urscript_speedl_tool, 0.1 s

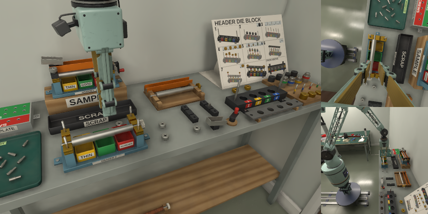R -132 317 485, -1 100 1, -42 -1 91, 31. Base. Camera 472, 2 56 83, 100 -3 0

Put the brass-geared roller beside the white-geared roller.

speedl(in_tool([-0.210, 0.126, 0.017, 0.00, 0.00, 0.00]), a=5)
rq_move(210)
set_base([0.000, 0.000, 0.00])
